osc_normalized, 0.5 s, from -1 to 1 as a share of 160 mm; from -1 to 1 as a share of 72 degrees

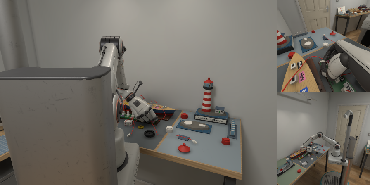R 634 -161 17, 27 -56 -78, -91 -42 -1, 0, tips 24 54 154, 26 77 156, 9 64 90, -14 61 80, -31 59 73. Base. Camera -491 -192 534, 95 11 -29, 11 -99 -2

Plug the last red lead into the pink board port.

[0.001, -0.001, 0.123, 0.004, -0.003, -0.007, 1.00, -0.007, -0.029, 0.023, -0.010, 0.026, 0.028, 0.000, 0.006, -0.019, -0.001, 0.007, -0.015, -0.004, 0.010, -0.019, 0.000, 0.000, 0.000]
